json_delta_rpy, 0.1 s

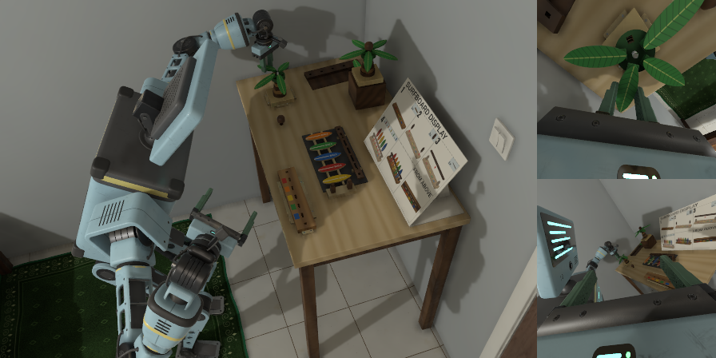R 361 -278 436, 33 94 -7, 86 -33 -39, 110. L 385 691 136, -3 1 -100, -64 -77 1, 29. Base. Camera 573 -1042 1379, -10 66 -74, 99 3 -10

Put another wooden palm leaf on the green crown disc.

{"left": {"position": {"x": 0.6, "y": -0.3, "z": -3.1}, "grip": 0.00}}
